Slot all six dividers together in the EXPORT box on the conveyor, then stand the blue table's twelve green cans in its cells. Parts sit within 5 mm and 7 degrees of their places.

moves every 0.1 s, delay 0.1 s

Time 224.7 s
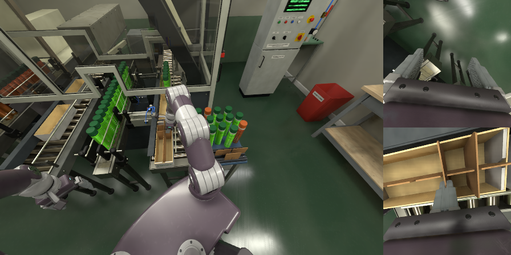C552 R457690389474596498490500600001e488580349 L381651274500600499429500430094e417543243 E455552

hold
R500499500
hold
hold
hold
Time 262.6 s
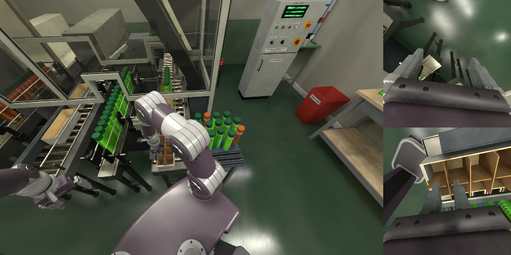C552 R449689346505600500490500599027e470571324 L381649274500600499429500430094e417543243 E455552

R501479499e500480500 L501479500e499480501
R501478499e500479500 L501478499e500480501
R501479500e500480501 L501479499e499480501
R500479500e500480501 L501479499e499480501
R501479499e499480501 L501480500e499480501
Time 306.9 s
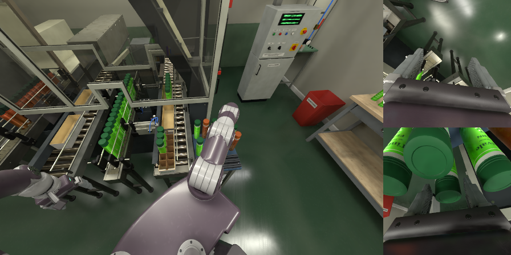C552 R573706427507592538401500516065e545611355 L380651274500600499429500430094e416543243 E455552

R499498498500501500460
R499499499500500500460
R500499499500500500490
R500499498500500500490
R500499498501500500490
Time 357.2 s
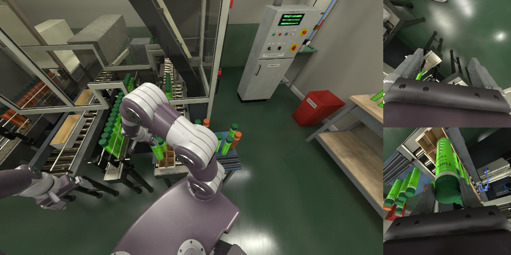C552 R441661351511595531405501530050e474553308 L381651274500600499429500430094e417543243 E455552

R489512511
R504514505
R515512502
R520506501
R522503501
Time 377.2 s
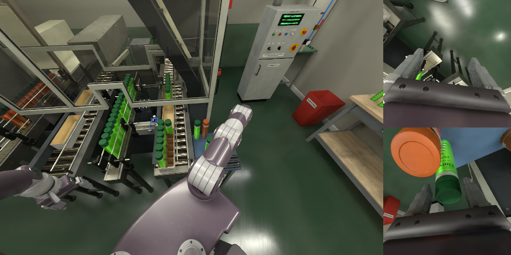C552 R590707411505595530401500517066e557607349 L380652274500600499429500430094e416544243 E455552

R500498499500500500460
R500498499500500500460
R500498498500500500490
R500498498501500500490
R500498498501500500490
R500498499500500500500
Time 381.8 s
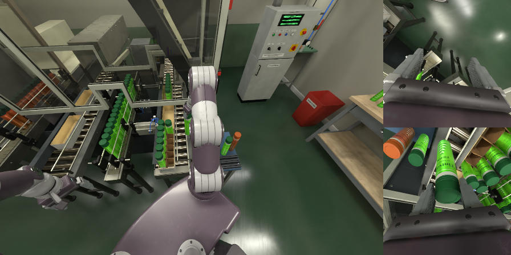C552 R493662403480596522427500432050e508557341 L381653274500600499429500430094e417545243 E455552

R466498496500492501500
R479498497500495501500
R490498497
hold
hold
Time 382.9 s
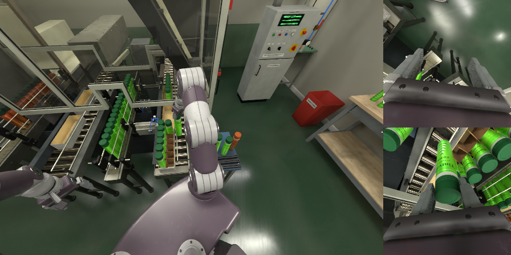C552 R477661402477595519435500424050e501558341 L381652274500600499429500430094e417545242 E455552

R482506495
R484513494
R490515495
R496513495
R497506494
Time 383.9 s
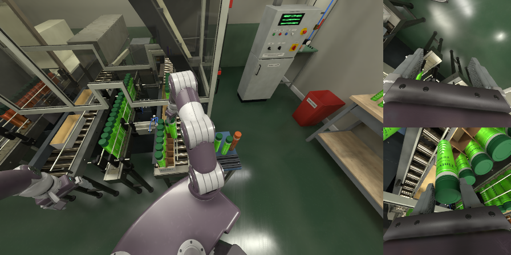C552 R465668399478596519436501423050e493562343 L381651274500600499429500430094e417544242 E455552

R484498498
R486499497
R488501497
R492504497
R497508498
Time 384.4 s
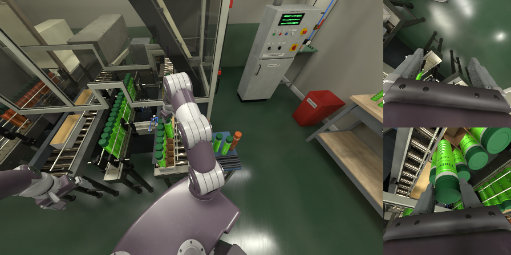C552 R458668399478596519436501423050e489564342 L381651274500600499429500430094e418544242 E455552

R500510498
R501509499
R501505499
hold
R500499498
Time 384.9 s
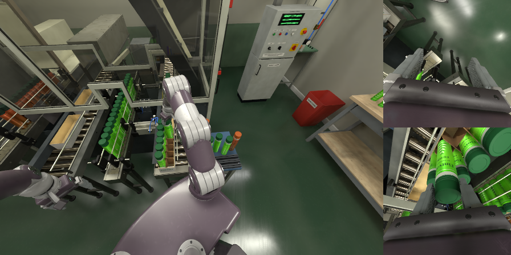C552 R457673399478596519436501423050e488567344 L381651274500600499429500430094e418544242 E455552

hold
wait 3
R501499499
hold
hold
hold
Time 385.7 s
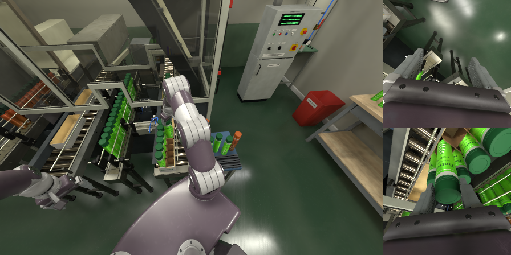C552 R457674399478595519436501423050e488567344 L381651274500600499429500430094e418544242 E455552

R501503499
R501508499
R502517499
R502524499
R502528499
R502526499
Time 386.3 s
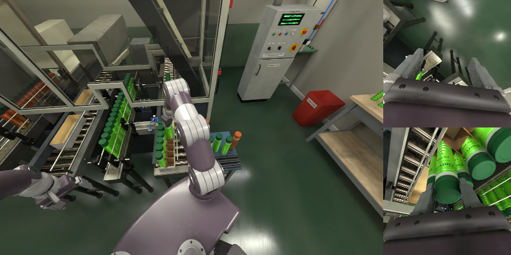C552 R457681399477595519436500423050e487573347 L381651274500600499429500430094e418544242 E455552

R502519499
R501513499
R501508498
R501506497
R501502498
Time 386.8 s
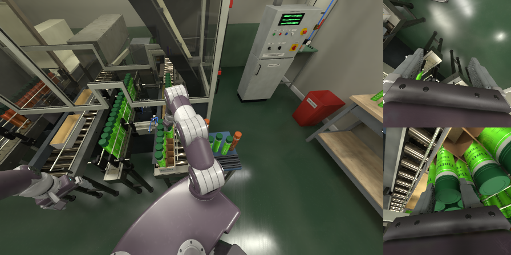C552 R457692399477595519436500423050e486581350 L381651274500600499429500430094e418544242 E455552

hold
hold
R501500499500500499510
R501500499500500499508
hold
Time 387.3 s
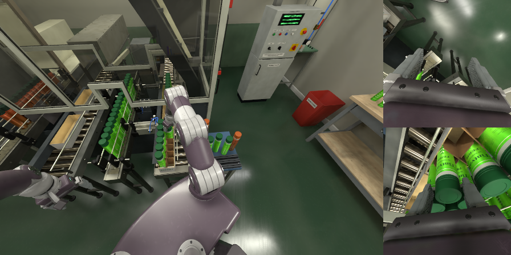C552 R457693400478595519436501423060e486581350 L381651274500600499429500430094e418544242 E455552

hold
R501495498
R500489498
R501479499
R501468499
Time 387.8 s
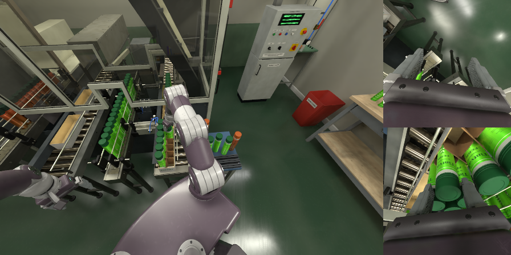C552 R457690399478596520436501423058e486580350 L381651274500600499429500430094e418544242 E455552

R507466501499502500507
R517474505499507500500
R529486511498512499500
R540496516497515499500
R547503518497518499500
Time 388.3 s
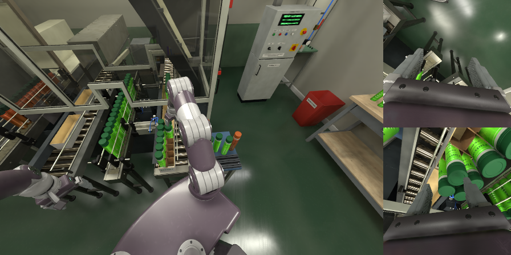C552 R466678403481596520427500431065e491570347 L381651274500600499429500430094e418544243 E455552

R549506519497519499500
R548508518498519498500
R549511518498519498500
R549514518498519498500
R549515518498519498500
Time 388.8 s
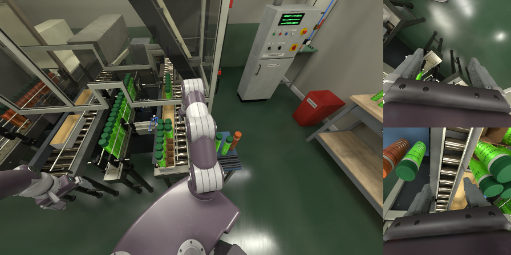C552 R491682413489597520409498460065e502575353 L381651274500600499429500430094e418544242 E455552

R547515517498518498500
R543514516498517498500
R535512513498514498500
R523508508499510498500
R513503504500505499500
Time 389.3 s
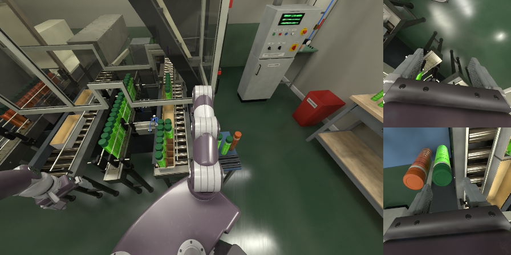C552 R513690421497598517401500488065e513586359 L381651274500600499429500430094e417544242 E455552

hold
hold
hold
hold
R500503499
R500508498
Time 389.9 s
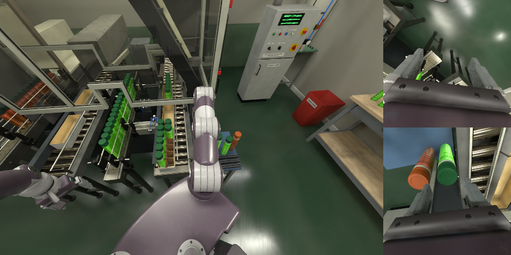C552 R515691422498598517400500490065e515588360 L381651274500600499429500430094e417544242 E455552

R500515498
R499521498
R499524498
R500523498
R500518498
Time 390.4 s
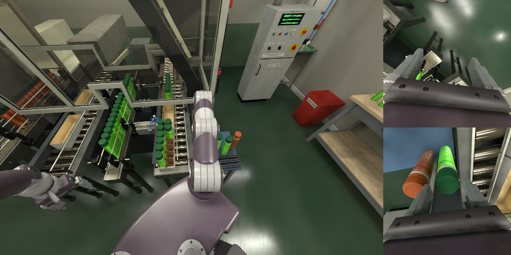C552 R515700422498599517400500490065e514596361 L381651274500600499429500430094e417544242 E455552

R500511498
R500504498
hold
hold
R500498499500501500460
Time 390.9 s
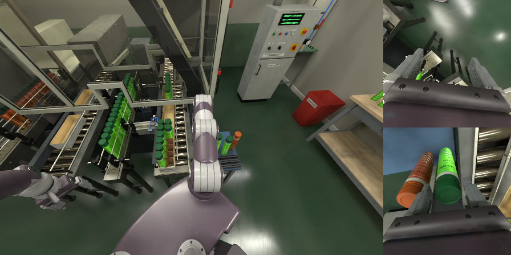C552 R515706422498598517400500490065e514600362 L381651274500600499429500430094e417544242 E455552

R500499499500501500460
R500499499500500500460
R500499498501499500490
R500499498501500500490
R500499499500500500490
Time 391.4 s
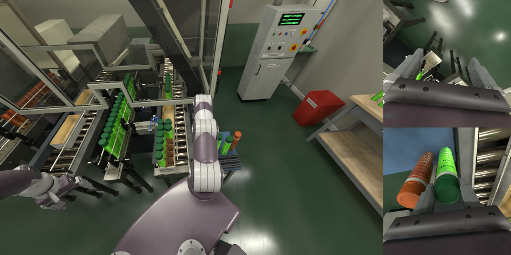C552 R515706422498598518400500490050e515600362 L381651274500600499429500430094e417544242 E455552

hold
hold
hold
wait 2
R500492499
R500483498
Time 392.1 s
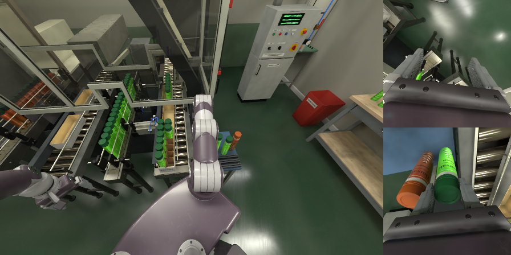C552 R515706422499598517400500491050e514600362 L381651274500600499429500430094e417544242 E455552

R500467499
R500454498
R499445499501496500500
R499442498500491500500
R498440498500487500500
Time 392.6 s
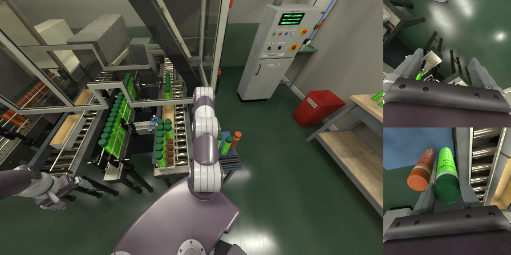C552 R515689422498598518401500489050e514586359 L381651274500600499429500430094e417544242 E455552

R495442496500485500500
R486450489501484500500
R476461480501483500500
R465476471500483500500
R458488465499483500500
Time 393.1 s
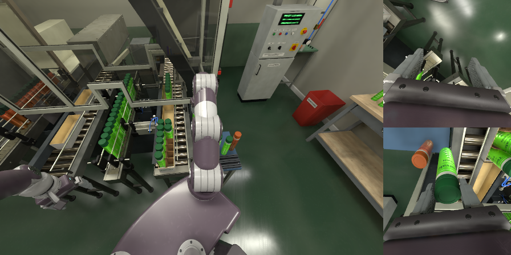C552 R509663418494598517407501463050e512567350 L380651274500600499429500430094e417544242 E455552

R455495462499484500500
R454497461499484500500
R455498461499484500500
R455498462500485501500
R458498464500486501500
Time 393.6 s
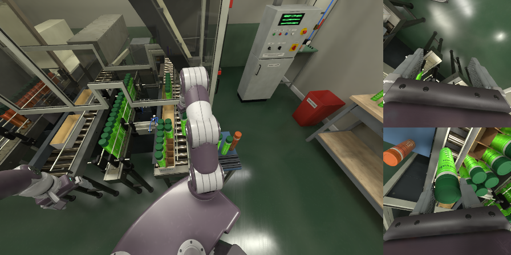C552 R487660400490598514422501438050e502557341 L381651274500600499429500430094e418544242 E455552

R462498467499487500500
R472498475499490500500
R482498484500494501500
R492498493500497501500
R498499497
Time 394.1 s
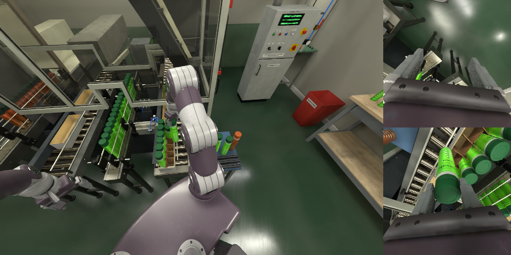C552 R470660386487598512435501424050e494554334 L381651274500600499429500430094e418544242 E455552

hold
hold
R500504499
R499510500500501499500
R496514499
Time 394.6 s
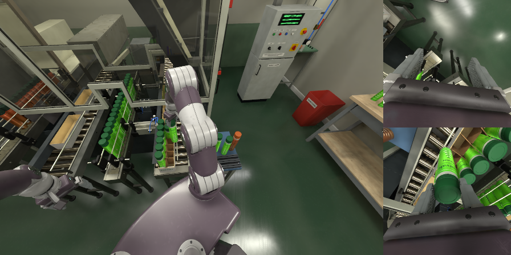C552 R469661386487598511436500423050e494554334 L381651274500600499429500430094e418544242 E455552

R491513499
R484509497
R480503497
R480500496500500500500
R483500497
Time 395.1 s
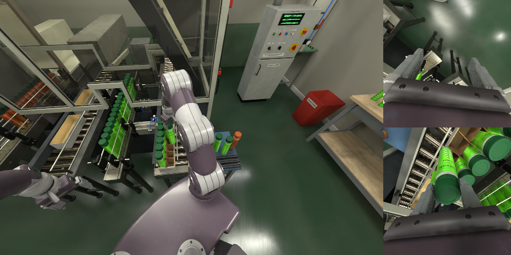C552 R462668386488599511435501424050e489559337 L381651274500600499429500430094e418544242 E455552

R491505497
R497509498
R501511499e496506508 Le499502501
R501512499
R501517500
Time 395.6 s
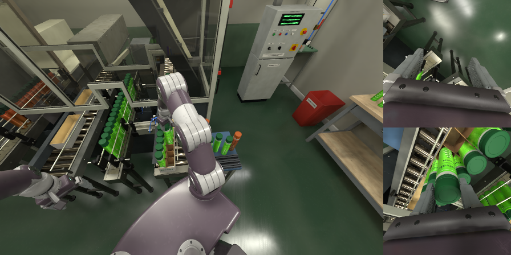C552 R458672385488599511435501424050e485562339 L381651274500600499429500430094e418545242 E455552

R502524499
R502529499
R502531499
R502526499
R502519499
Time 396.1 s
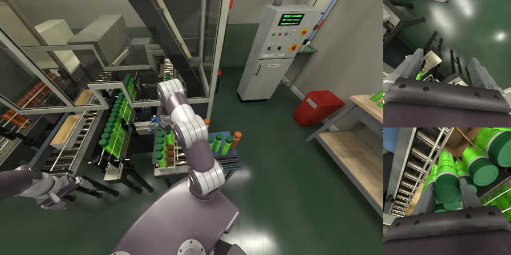C552 R458686386488599511435500424050e483572344 L381652274500600499429500430094e418545242 E455552

R502512498
R501507498
R501503498
hold
hold
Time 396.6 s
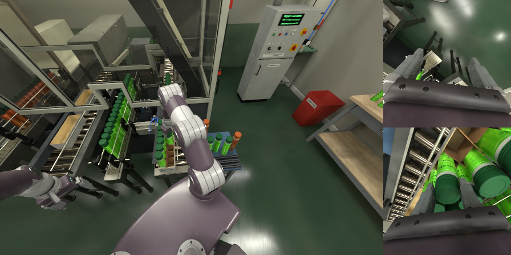C552 R458693386487599511435500424050e482577346 L381652274500600499429500430094e418545242 E455552

hold
R501500499500500500510
R501500499500500500508
hold
hold
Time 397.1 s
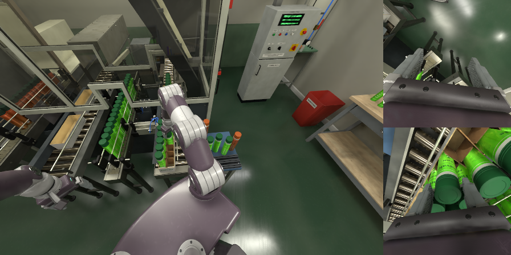C552 R459693386487599511435500424059e482577346 L381652274500600499429500430094e418545242 E455552

R500498498
R500492498
R501484499
R502472499
R504464499500499500507
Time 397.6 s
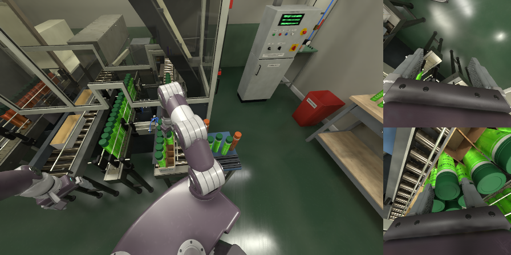C552 R459689386487599511435500424058e482575345 L381652274500600499429500430094e418545242 E455552

R514469498499498499500
R527481497499497498500
R543492497498496498500
R553499496498495497500
R558503496498495497500
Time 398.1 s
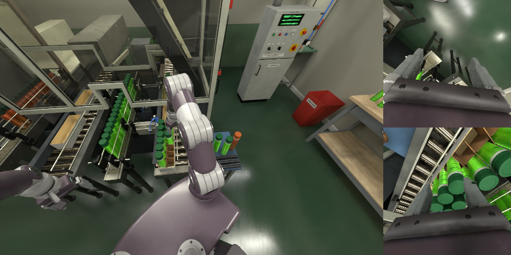C552 R472678385489599509439500420065e490564342 L381652274500600499429500430094e418545242 E455552

R558505496498495497500
R558507495498495496500
R558509495498495496500
R557511495498495496500
R557513495498494496500
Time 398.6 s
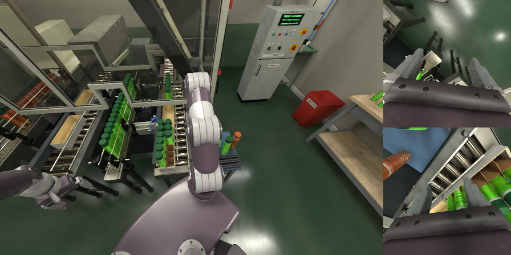C552 R502682383493600505447500415065e506564345 L381652274500600499429500430094e418545242 E455552

R557514495498494496500
R556514496499495497500
R553513496499495497500
R548511496499496497500
R536508496499497497500
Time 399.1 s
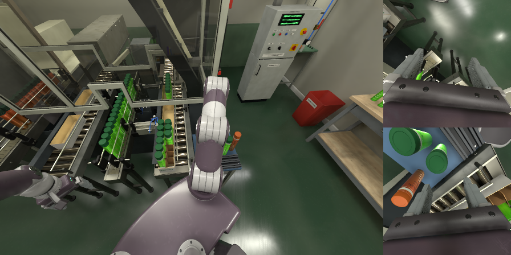C552 R530689381497600501456500410065e523570348 L380651274500600499429500430094e417545242 E455552

R523505497500498497500
R510502498
hold
hold
hold
